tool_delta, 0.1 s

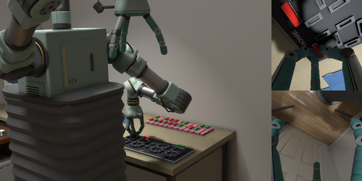R -10 83 913, 0 100 0, 61 0 79, 142, tips 0 -82 147, 71 41 147, -71 41 147. L -25 556 1601, 0 100 0, -66 0 -76, 5, tips 0 13 144, 4 -8 143, -5 -8 142. Base. Camera 590, -1 21 98, 100 3 0

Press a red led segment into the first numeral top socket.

R500500500 L499499499500500500499t500502500i501500500m499500500 B500500500
